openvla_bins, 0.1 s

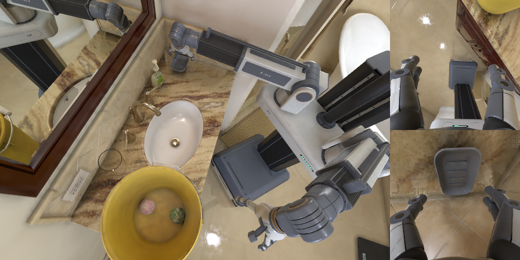R -75 -419 1019, 0 -1 100, -95 -32 0, 110, tips 0 -64 145, 12 63 146, -12 63 147. L 179 292 576, -20 46 86, -45 -83 33, 126, tips 0 75 145, 12 -74 147, -12 -74 147. Camera 1736, 9 -42 -90

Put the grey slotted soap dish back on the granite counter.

133 127 121 128 128 128 223 128 128 128 128 128 128 128 128 128 128 128 128 128 128 128 255 128 128 128 128 128 128 128 128 128
